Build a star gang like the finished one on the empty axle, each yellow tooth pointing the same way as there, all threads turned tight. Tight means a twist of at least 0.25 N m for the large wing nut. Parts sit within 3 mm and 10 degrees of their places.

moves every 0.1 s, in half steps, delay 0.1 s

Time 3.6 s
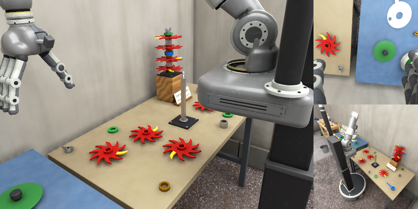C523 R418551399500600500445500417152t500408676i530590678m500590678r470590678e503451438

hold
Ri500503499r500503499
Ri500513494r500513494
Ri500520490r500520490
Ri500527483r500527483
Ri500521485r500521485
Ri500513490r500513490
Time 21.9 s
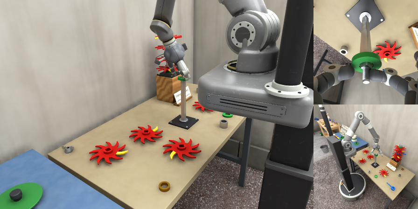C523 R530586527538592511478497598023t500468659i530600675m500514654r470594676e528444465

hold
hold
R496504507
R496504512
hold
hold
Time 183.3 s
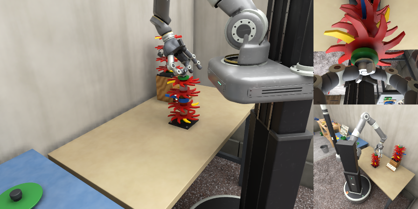C523 R529581527536589471566497575018t500476658i530595676m500517660r470594677e518448478

R502498499515502517500t500497500i500501500m500503500
R503496501516500519500t500496500i500502499m500505500r500502499
R504496503517500521500t500487500i500515492m500514500r500516491
R504498503517500523500t500485507i500520488m500521510r500517491
R504498503517500523500t500481517i500519488m500522518r500516490
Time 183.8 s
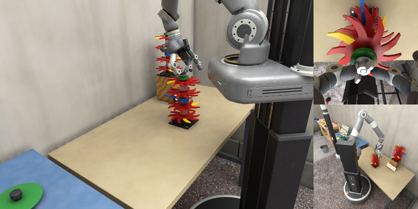C523 R529581528519597484567499575037t500468658i530605671m500528660r470603672e530439473

R504498505517500521500t500488516i500514490r500515489
R502498508515500517500i500509493r500513490
R495496513513500514500i500505496
R492492521510498511500i500502498r500504496
R492490530506494508500i500503497
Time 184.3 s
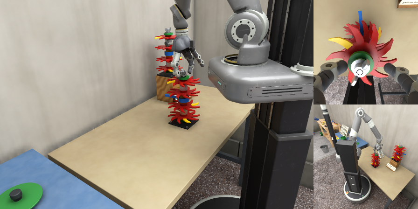C523 R529580531503600498566500575072t500451677i530622659m500547678r470624658e540435470

R499490540502494504500t500500499r500501499
R510490549501492502500i500503497
R531492547500488500500
R555494536500486500500
R562496506500484500500
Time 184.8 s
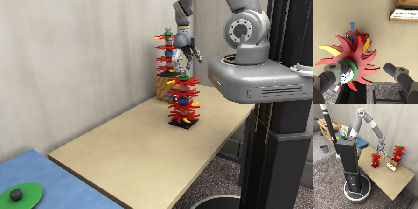C523 R532577543500600500560500580075t500448676i530622659m500546678r470625657e541436476

R563494466499482498500t500503500
R525494442500480500500
R481500436500478500500
R445502458499478498500
R427502486499478498500t500498500
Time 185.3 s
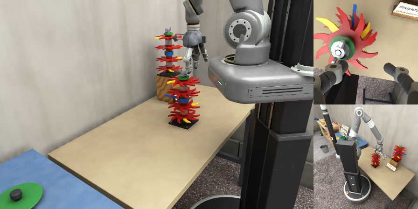C523 R538577533499600500544500590070t500453676i530622659m500546678r470625657e548432469

R431502523500478500500t500497500
R448502553500478500500
R485500567498478501500
R519500564500478500500
R547500538501476502500
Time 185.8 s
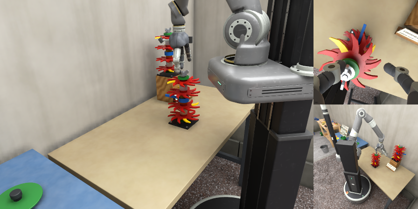C523 R526577543501600499524500597075t500448676i530622659m500546678r470625657e540437477

R558500501501476502500t500503500
R546500465501476502500
R519500438500474500500t500502500
R480500434502474499500
R445500449500474500500t500499500
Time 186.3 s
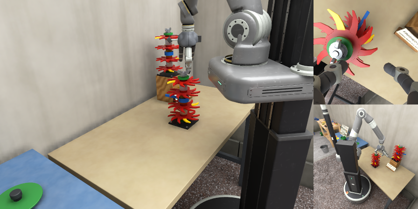C523 R535577539500600500502500600070t500453676i530622659m500546678r470625657e547434475

R427502481499472498500t500498500
R424502518499474498500
R445500548500474500500t500498500
R479500563501474502500
R519500555499474503500t500501500
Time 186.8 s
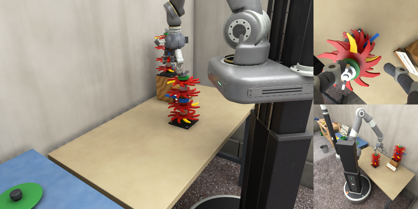C523 R518577539501600500473500596074t500449676i530622659m500546678r470625657e541436477

R548500535500474500500t500502500
R556500496500474500500t500503500
R547500460501474502500
R518500436501474502500
R484500428500474500500
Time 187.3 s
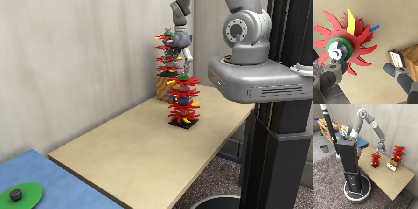C523 R529577540500600500450500587070t500453676i530622659m500546678r470625657e548434476

R449502444499474498500t500498500
R427502472499476498500
R430500511500476500500t500498500
R447500543500476500500
R485502558500478500500
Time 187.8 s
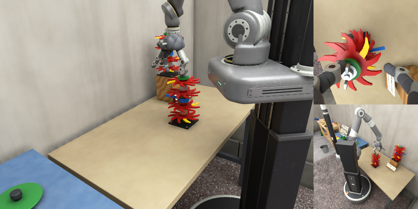C523 R514578532500600500430500572074t500449676i530622659m500546678r470625657e543435475

R519502555501478502500t500502500
R549500530499478503500t500502500
R565500496500478500500t500502500
R554500459500480500500
R527500432500482500500
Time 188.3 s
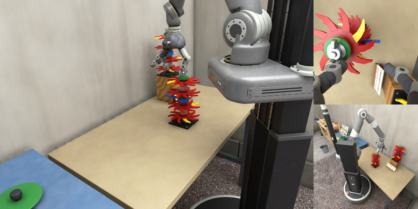C523 R522578539500600500417500555070t500453676i530622659m500546678r470625657e548434477

R488500428500482500500t500498500
R455500442500482500500
R435502475500484500500t500498500
R432502510500486500500
R453500531500488500500
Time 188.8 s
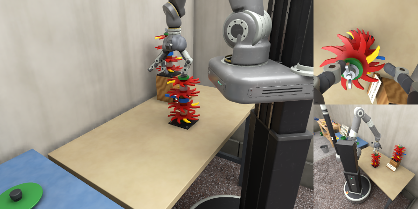C523 R514578526500600500408500540074t500449676i530622659m500546678r470625657e546433473

R478500542500492500500
R498500538498494501500t500503500
R510500531498494501500
R512500521
R512498512503498501500
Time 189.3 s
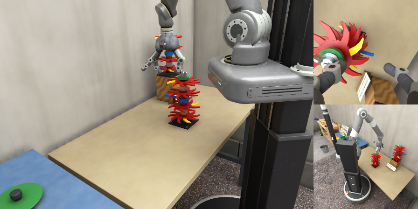C523 R511578535500600499406501533071t500452676i530622659m500546678r470625657e543436478

R507484506
R504470503500498500500
R513468494
R527476483t500499500
R546488472
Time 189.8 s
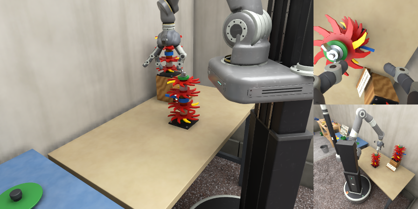C523 R513573535500600500405500532070t500453676i530622659m500546678r470625657e548433473

R561498465
R560510467t500499500
R545516474
R524512484
R507504497
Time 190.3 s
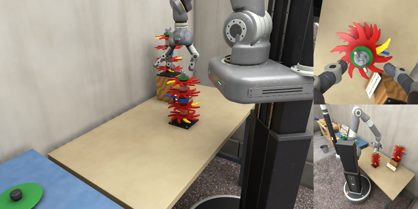C523 R527574527500600500405500532071t500452676i530622659m500546678r470625657e555430468

hold
hold
R500506500t500504494i500503497m500496494
R500514500t500505493m500495493
R500520500t500504493m500496493
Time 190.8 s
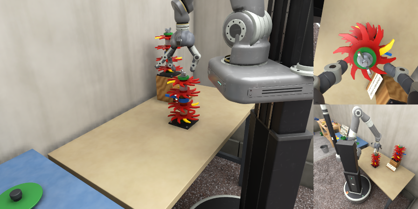C523 R528575527500600500405500533066t500454673i530622660m500543674r470625657e554431470

R500520500t500504492i500503497m500496492
R500520500t500504493m500496493
R500520500m500496493
R500518500t500501496m500496494
R498516501t500501497m500496496
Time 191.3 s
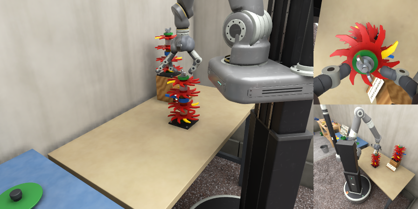C523 R528581527500600500405500532051t500461663i530621661m500536663r470625657e551432474

R500512500t500501496m500496498
R500508500500502500500t500502498m500495500
R500504500500510500500t500503499m500495500
R500502500500522500500t500504500m500495500
R500500500500532500500m500495500
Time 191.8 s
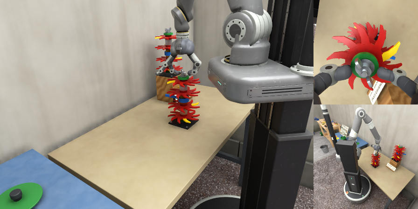C523 R528583527500600500407500538041t500464658i530621661m500529660r470625657e549433475

R500500500500538500500m500495500
R503500501500542500500t500506500m500495500
R500500500500546500500m500495500
R500500500500552500500t500505500m500495500
R500500500500556500500t500504500m500495500
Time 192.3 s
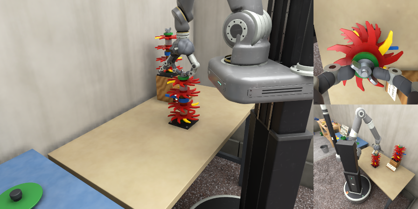C523 R528583527500600499430500572028t500471658i530621661m500521660r470625657e547433474

R503500501500558500500t500502499m500495498e496500497
R503500501500558500500t500509496i500501499m500485492r500494505
R502500499500558500500t500515492i500497502m500475484r500493506
R502500499500560500500t500516491i500494505m500474482r500492506
R502498499502562499500t500517492i500493505m500474484r500492506
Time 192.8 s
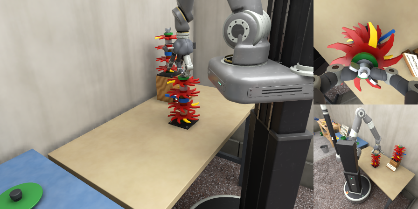C523 R528584528500600499480501598018t500475656i530616664m500516658r470619662e545434473

R502496499502560499500t500517492i500495503r500492506
R502496499500558500500i500496503r500492505
R502498499498558501500i500493504m500473483r500492505
R502498499500554500500r500492505
R500498500500552500500i500497502r500492505
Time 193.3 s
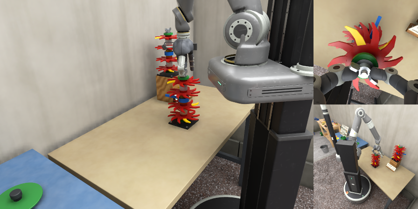C523 R528583528500600500535500594017t500476657i530606671m500516659r470607670e542434471

R500498500500550500500i500496502r500492505
R500498500500544500500
R500498500500532500500
R500498500498522501500i500497501r500499500
R500500500500498500500i500497501 B500500500
